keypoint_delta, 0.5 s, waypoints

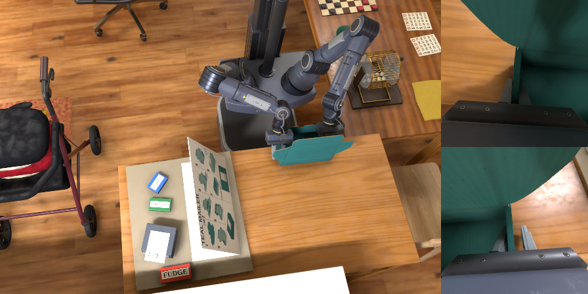R 284 1699 697, 2 82 -57, -99 -6 -11, 26. L 513 1700 742, 8 83 -56, -99 0 -13, 9. Base. Camera 2575, 2 92 40, 100 -2 0

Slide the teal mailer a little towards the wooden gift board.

R498520500488501499497499501 L500503500505500500496500499 B500500500
